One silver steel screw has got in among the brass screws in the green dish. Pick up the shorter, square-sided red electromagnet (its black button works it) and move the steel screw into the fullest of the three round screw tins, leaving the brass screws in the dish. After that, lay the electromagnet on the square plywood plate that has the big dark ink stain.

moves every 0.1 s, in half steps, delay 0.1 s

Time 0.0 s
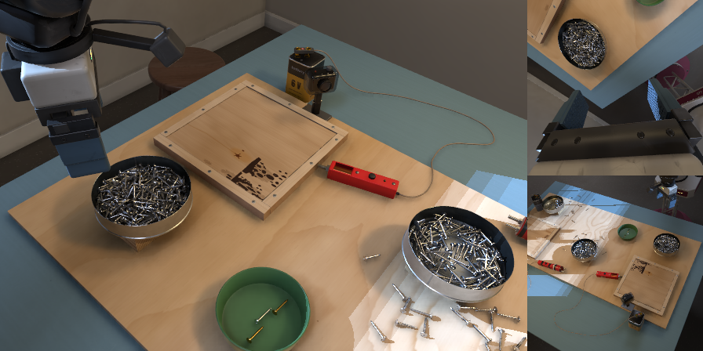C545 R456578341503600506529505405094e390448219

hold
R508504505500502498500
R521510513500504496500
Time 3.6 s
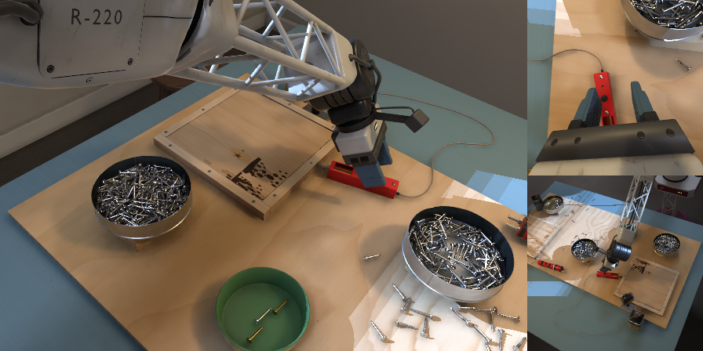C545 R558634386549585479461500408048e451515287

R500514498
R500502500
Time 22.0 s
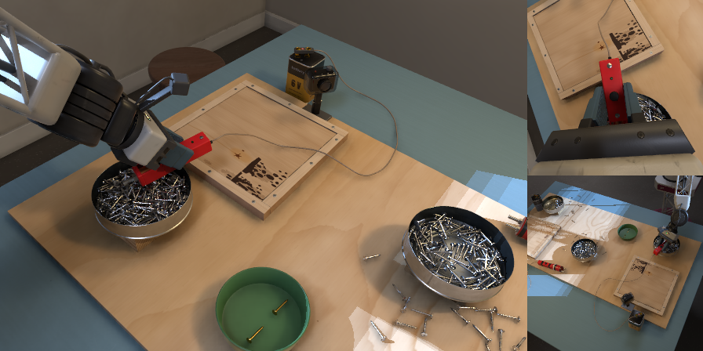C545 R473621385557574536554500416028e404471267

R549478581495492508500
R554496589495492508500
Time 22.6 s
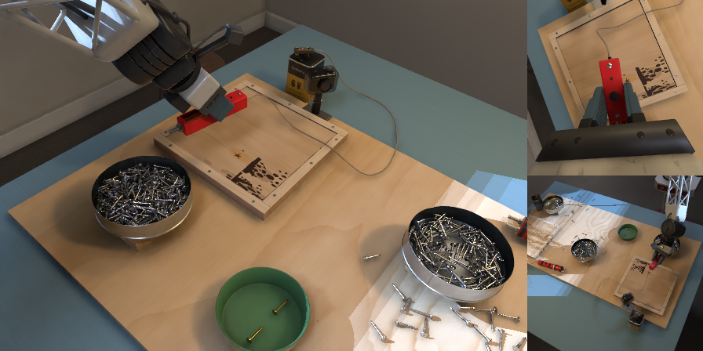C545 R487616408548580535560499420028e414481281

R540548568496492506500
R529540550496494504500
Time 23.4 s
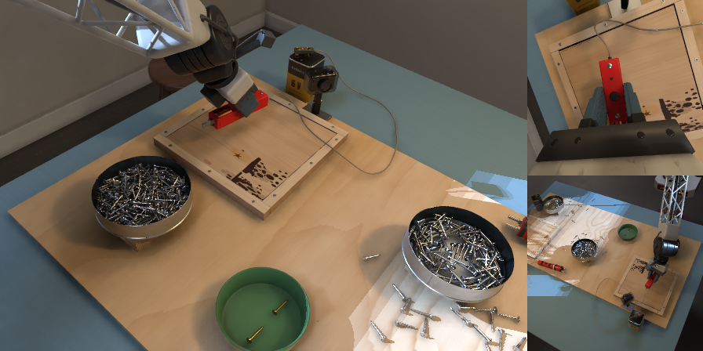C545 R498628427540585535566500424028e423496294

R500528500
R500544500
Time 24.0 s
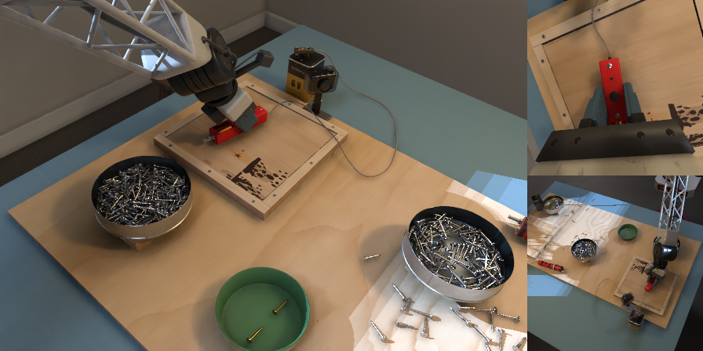C545 R498638427540585534565500424028e425501297

R500504500
hold
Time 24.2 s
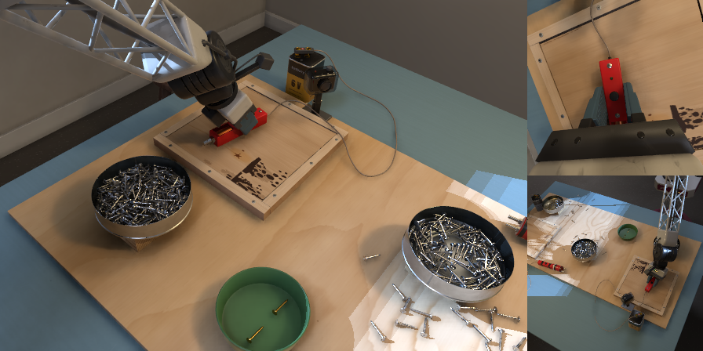C545 R498639427540585534565500424028e425502298

hold
hold
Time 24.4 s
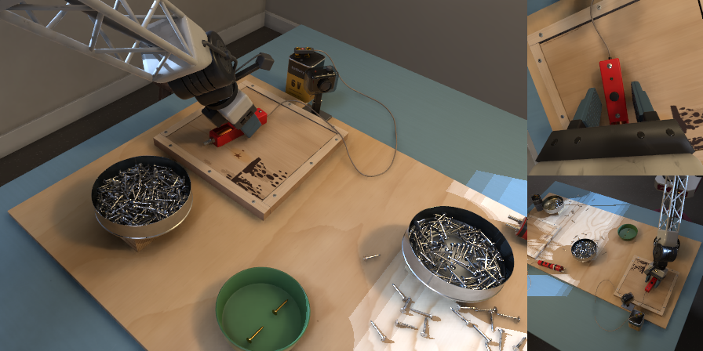C545 R498639427540585534565500424049e425502298

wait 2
R500492498
R498480498
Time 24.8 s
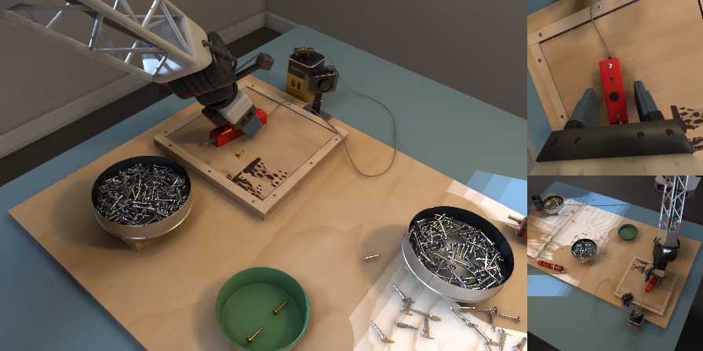C545 R498639427540585534565500424056e425502298

R494462496
R492446493
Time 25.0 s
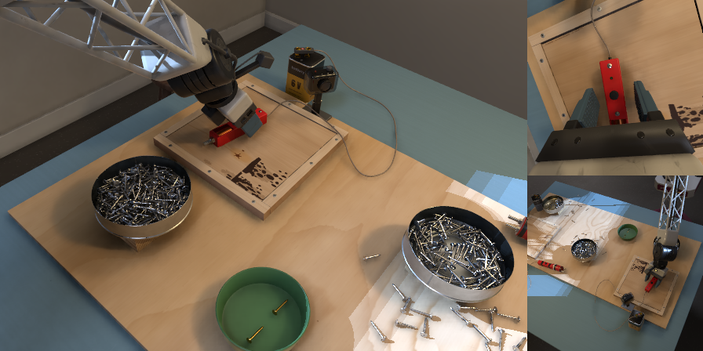C545 R498637427540585534565500424056e424501297

R485430487
R479424481
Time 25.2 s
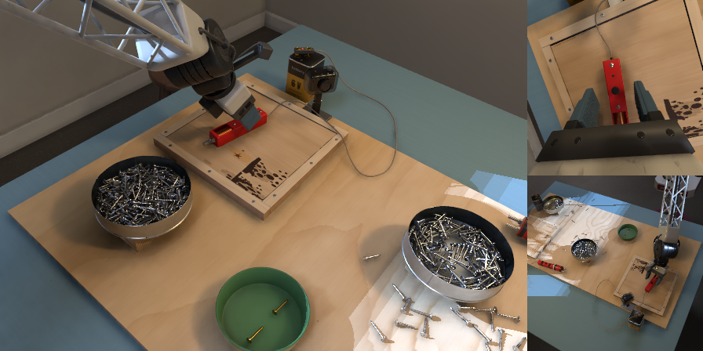C545 R497631426540585535565500424056e423497295

R475422480
R477430479
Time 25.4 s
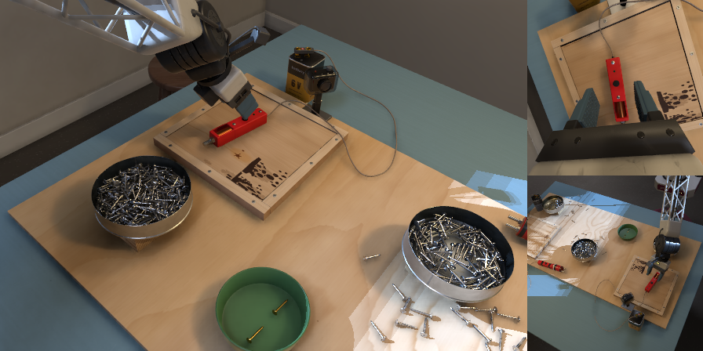C545 R495623424540585535565500424056e420492290

R481446485
R487466489
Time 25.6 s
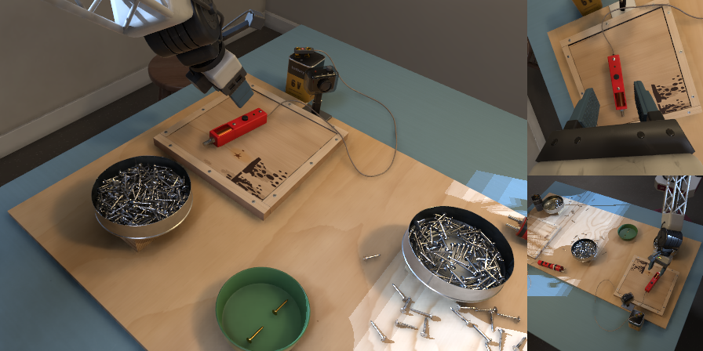C545 R493615422540585535565500424056e418487286

R494486494
hold
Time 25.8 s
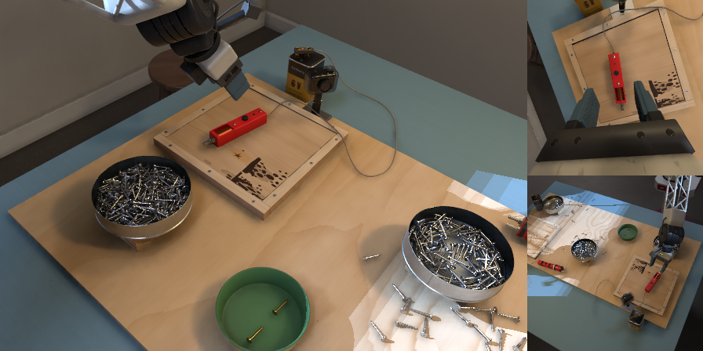C545 R491612421540585534565500424056e416484284

hold
hold
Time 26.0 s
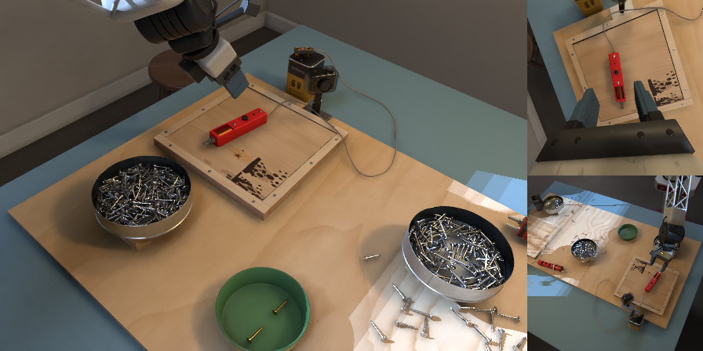C545 R491611421540585534565500424056e416484284

hold
hold
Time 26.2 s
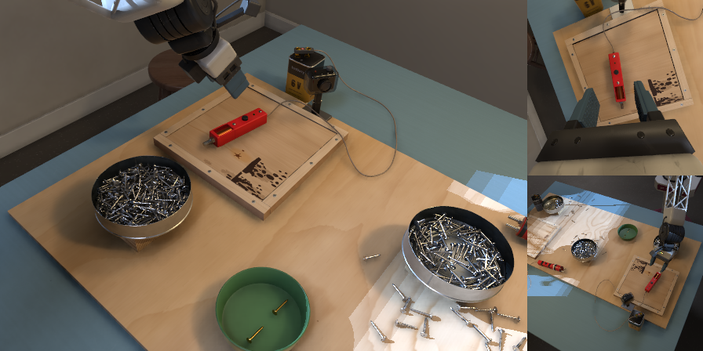C545 R491611421540585534565500424056e416484284

hold
hold
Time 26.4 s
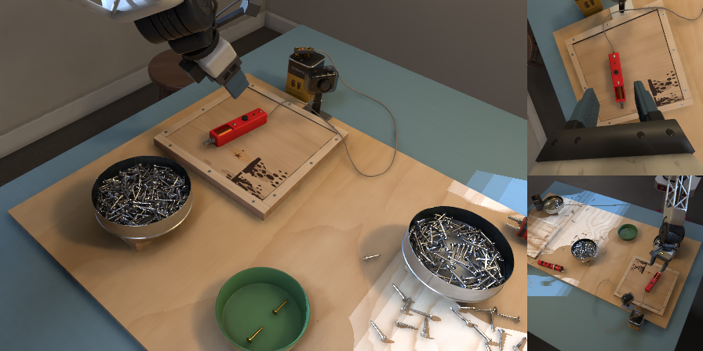C545 R491611421540585534565500424056e416484284

hold
hold
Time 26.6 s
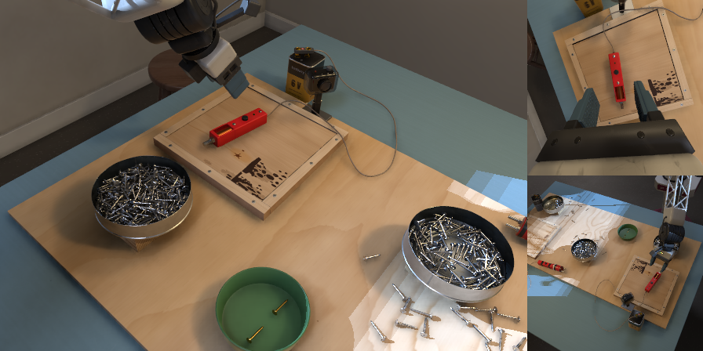C545 R491611421540585534565500424056e416484284

done
